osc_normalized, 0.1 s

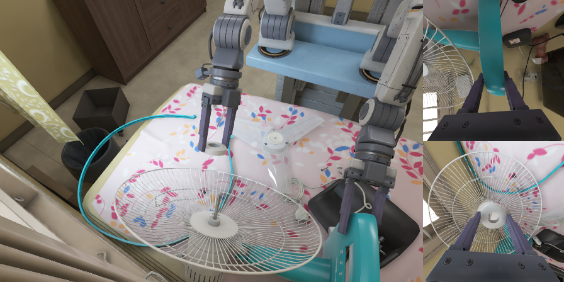R 847 -105 958, 62 10 -78, -73 43 -53, 57. L 871 228 907, 90 15 -40, -17 98 -2, 40. Camera 1110 114 1434, -45 -39 -80, -52 85 -12

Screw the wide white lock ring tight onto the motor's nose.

[0.011, 0.078, 0.040, -0.038, -0.063, 0.046, -0.28, 0.000, 0.000, 0.000, 0.000, 0.000, 0.000, 0.21]
